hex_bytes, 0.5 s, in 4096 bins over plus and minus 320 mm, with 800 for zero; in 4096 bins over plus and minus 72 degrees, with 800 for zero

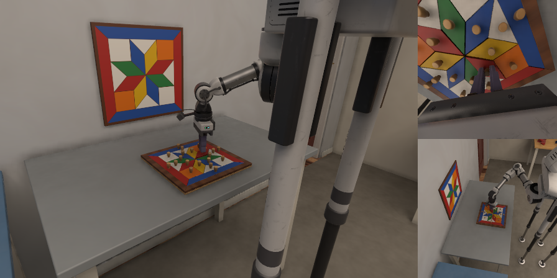R -13 408 893, 0 100 1, -30 0 95, 12. Base. Camera 449, 1 38 92, 100 -3 0

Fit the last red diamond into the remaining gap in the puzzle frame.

80080281A8018007F2C3D800800800
